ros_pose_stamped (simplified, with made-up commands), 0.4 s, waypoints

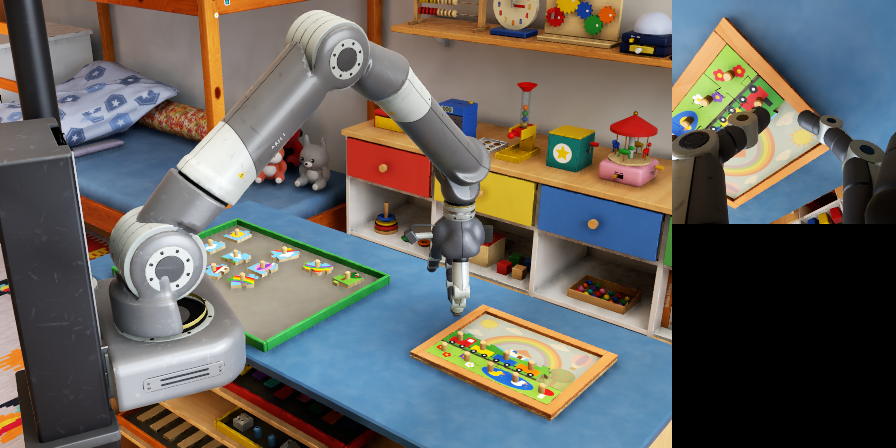R 642 120 87, 0 0 -100, 39 92 0, 28, tips 0 -27 176, 30 122 159, 0 25 177, -30 124 158. Base. Camera -130 -1078 845, 37 84 -39, 91 -40 -2
pose: {position: {x: 0.6418, y: 0.1201, z: 0.0869}, orientation: {x: 0.198, y: 0.980, z: 0.000, w: 0.000}}
gripper: {position: 0.0284}
thumb: {thumb_x: 0.0000, thumb_y: -0.0268, thumb_z: 0.1756}
index: {index_x: 0.0303, index_y: 0.1221, index_z: 0.1594}
middle: {middle_x: 0.0000, middle_y: 0.0249, middle_z: 0.1775}
ring: {ring_x: -0.0303, ring_y: 0.1239, ring_z: 0.1578}
base: {forward: 0.0000, left: 0.0000, turn_left: 0.000}

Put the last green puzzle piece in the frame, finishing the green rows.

pose: {position: {x: 0.5934, y: 0.2720, z: 0.0874}, orientation: {x: 0.203, y: 0.979, z: -0.001, w: 0.000}}
gripper: {position: 0.0292}
thumb: {thumb_x: 0.0000, thumb_y: -0.0265, thumb_z: 0.1755}
index: {index_x: 0.0303, index_y: 0.1255, index_z: 0.1560}
middle: {middle_x: 0.0000, middle_y: 0.0257, middle_z: 0.1780}
ring: {ring_x: -0.0303, ring_y: 0.1248, ring_z: 0.1569}
